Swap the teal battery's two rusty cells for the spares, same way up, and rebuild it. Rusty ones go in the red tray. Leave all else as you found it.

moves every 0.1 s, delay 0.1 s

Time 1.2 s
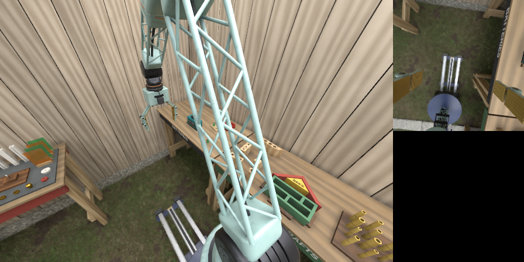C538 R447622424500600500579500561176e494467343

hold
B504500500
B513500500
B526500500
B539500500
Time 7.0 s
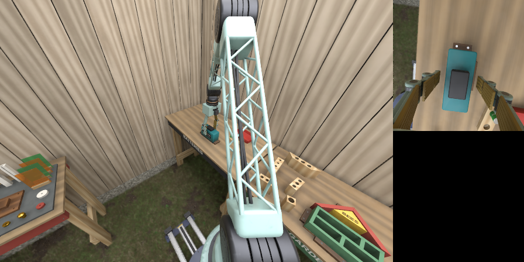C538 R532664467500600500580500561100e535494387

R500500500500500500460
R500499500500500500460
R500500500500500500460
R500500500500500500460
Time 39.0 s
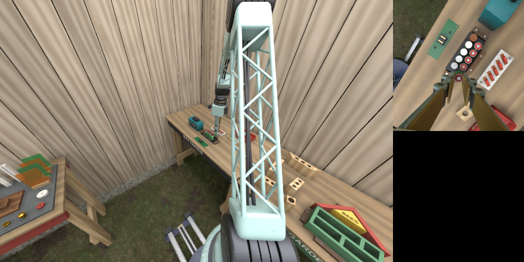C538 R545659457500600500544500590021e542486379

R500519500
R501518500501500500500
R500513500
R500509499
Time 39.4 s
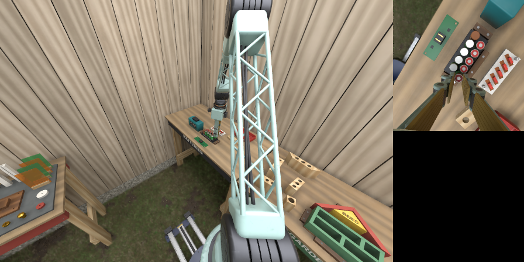C538 R545667457500600500544500590021e542490383

R500508500
R500507500
R500505500
R500503500
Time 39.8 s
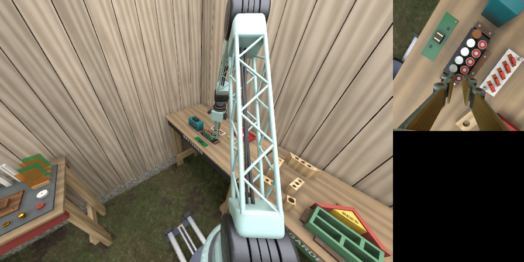C538 R545670457500600500544500590021e542492385

R500501500
hold
hold
R500501500500500500515
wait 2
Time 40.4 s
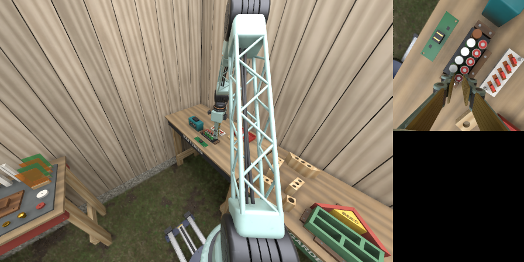C538 R545671457500600500544500590021e542492385

hold
hold
hold
R500496500
R500491500
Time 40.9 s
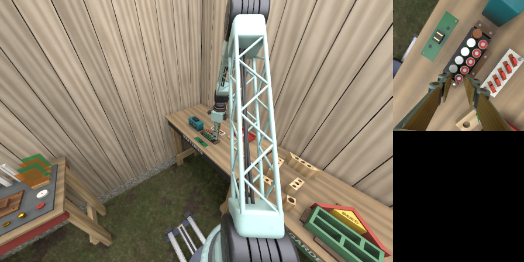C538 R545671457500600500544500590036e542492385

R500482500
R499473500
R496469503
R490474508
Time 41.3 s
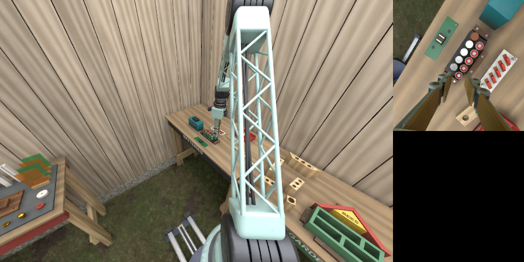C538 R544662457500600501544499590036e542488381

R481487516
R471497523
R465505528
R463509529
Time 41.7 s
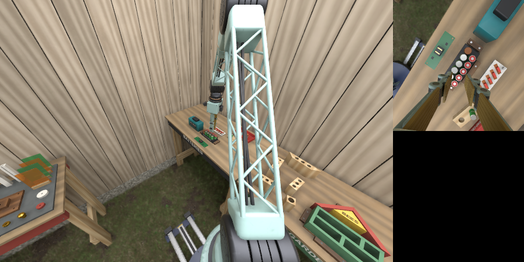C538 R535657465500600500544500590036e537487381

R466511527
R472511522
R480510517
R488509510
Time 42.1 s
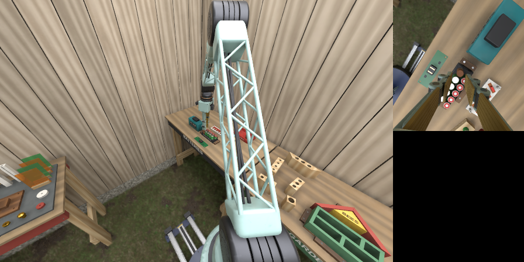C538 R522661475501600499544500590036e529496388

R494506505
hold
hold
hold
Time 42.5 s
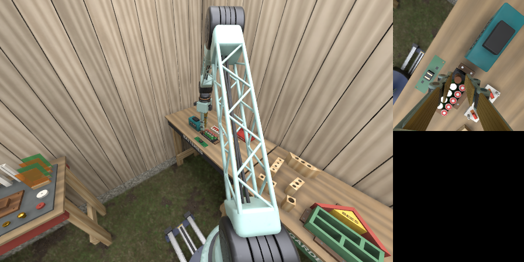C538 R519663478500600500544500590036e527499391

R500500500500500500500
R500500500
hold
R500503500
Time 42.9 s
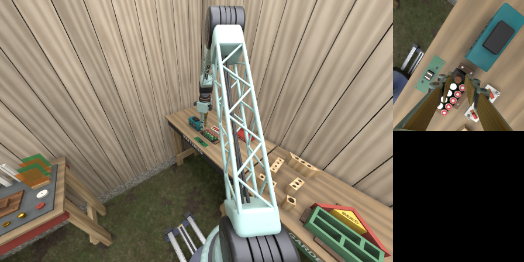C538 R519663477500600500544500590036e527499391

R500507500
R500512500
R500514500
R500514500
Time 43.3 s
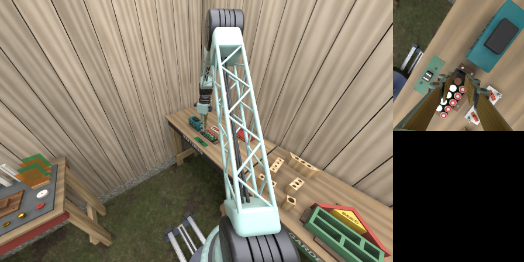C538 R519666477500600500544500590036e527500392

R500511499
R500507500
R500503500
hold
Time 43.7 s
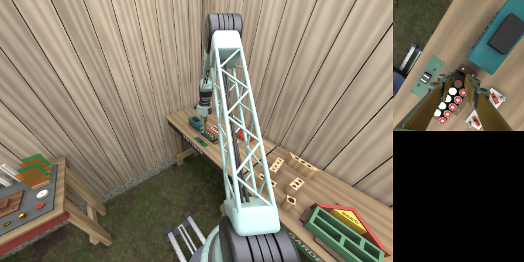C538 R519670477500600500544500590036e527503394

R500500500500500500464
hold
hold
hold
hold
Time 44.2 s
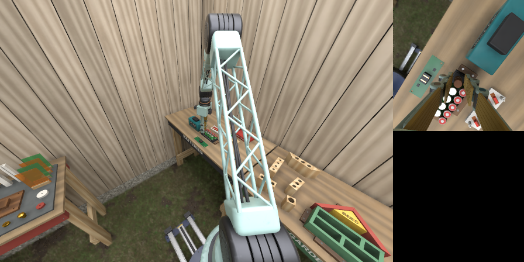C538 R519671477500600500544500590026e527503394

hold
R500499500
R500492500
R500484500
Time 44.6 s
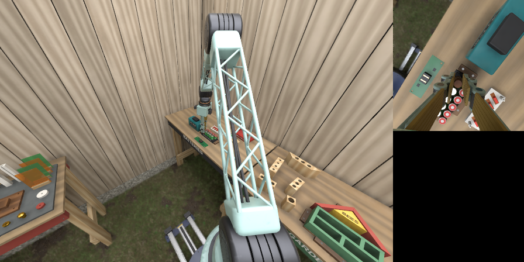C538 R519670477500600500544500590021e527503394

R500472500
R501464500
R505461499
R511467500
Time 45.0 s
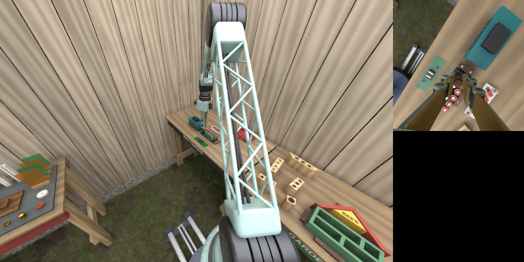C538 R520658477500600501544499590021e527497389

R526479500
R540490500
R551500500
R555505500
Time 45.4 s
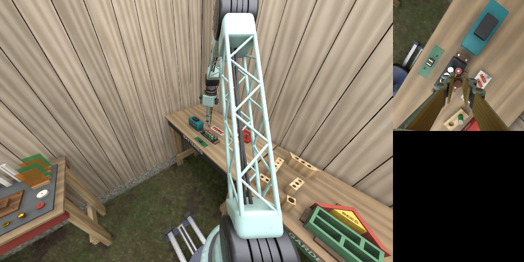C538 R532650477500600500544500590021e533492385

R556507500
R556507500
R556506500
R556506500
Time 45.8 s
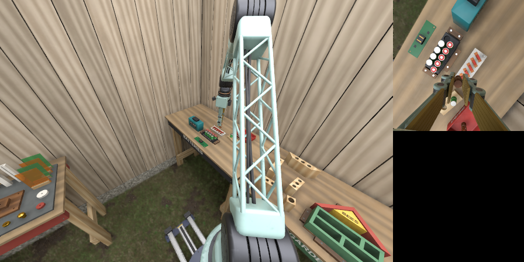C538 R553652477499600500544501590021e547493386

R555506499
R555507499
R556507499
R555507500
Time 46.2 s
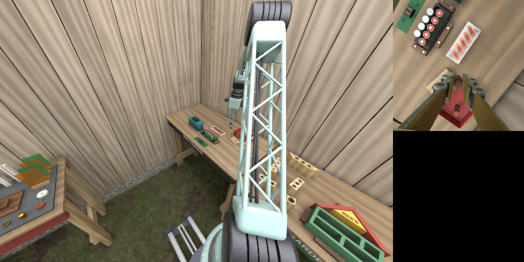C538 R580655477499600500544501590021e561496387

R549507500
R540508499
R527508500
R515507500
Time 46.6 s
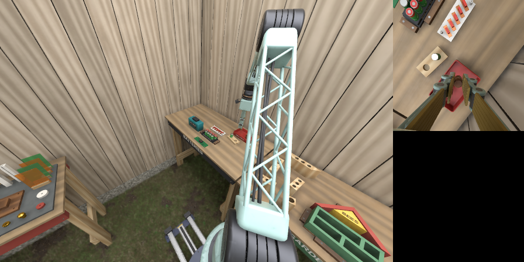C538 R598658477499600500544501590021e573501388

R505504500
hold
hold
hold
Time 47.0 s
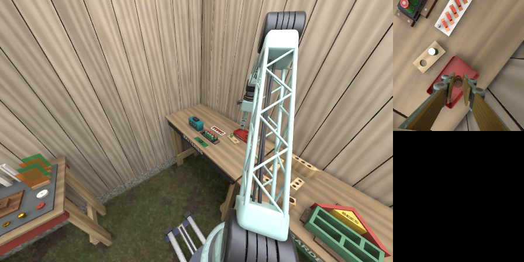C538 R602660477500600500544500590021e575502388

R500504500
R500509500
R500517500
R500521500
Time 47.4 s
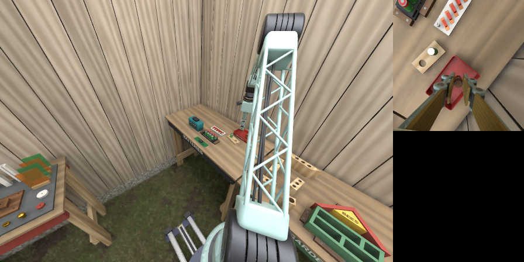C538 R602663477500600500544500590021e575503389

R500521500
R500516500
R500511500501500500500
R500507500
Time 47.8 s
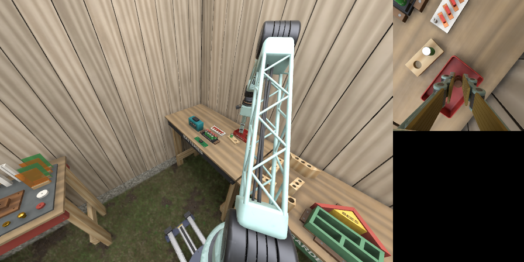C538 R602671477500600500544500590021e576508392

R500503500
hold
hold
R500500500500500500515
hold
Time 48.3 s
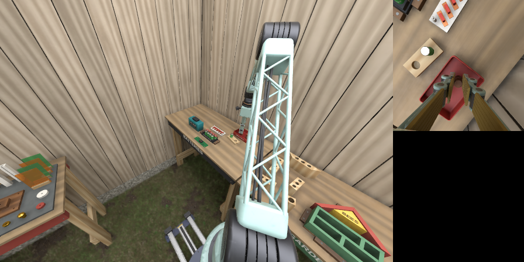C538 R602672477500600500544500590021e577508393

hold
hold
R500497500
R500490500
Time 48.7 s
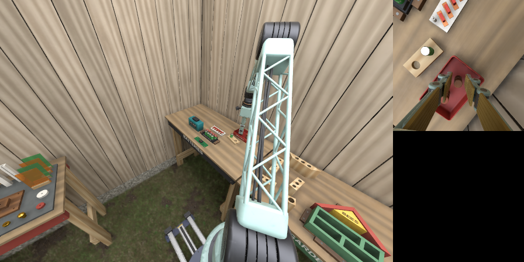C538 R602672477500600500544500590036e577508393

R499479500
R498469500
R492469496
R483477491
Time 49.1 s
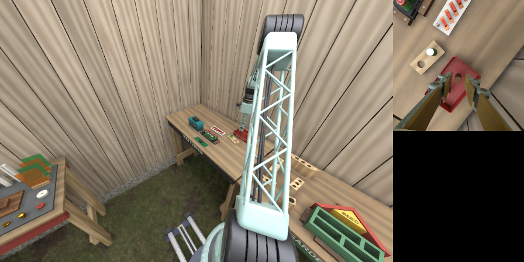C538 R602662477500600501544499590036e575504390

R470491485
R460502481
R458508480
R462511481
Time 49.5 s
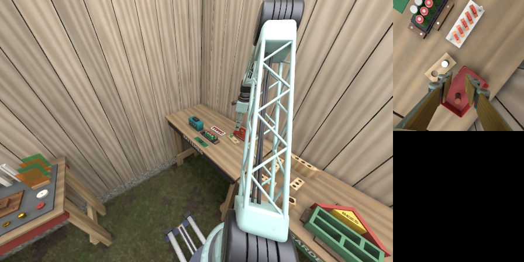C538 R588659470501600501544499590036e568496385

R472511485
R484509492
R493506496
hold
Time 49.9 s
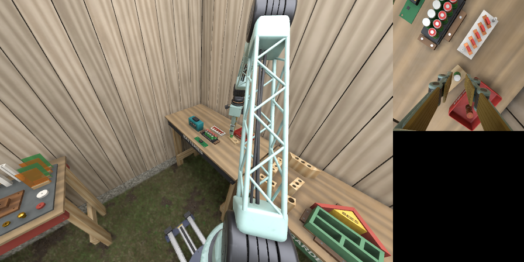C538 R578663465501600501544499590036e561493384

hold
hold
hold
R499504501
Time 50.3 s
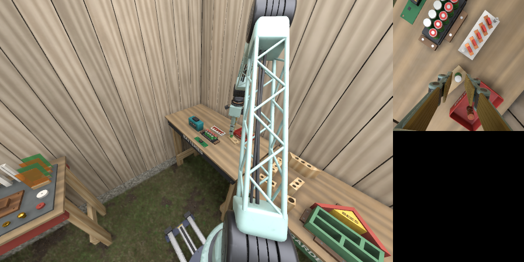C538 R577664464500600500544500590036e561494384

R498509501
R498514501
R499516500
R500514500
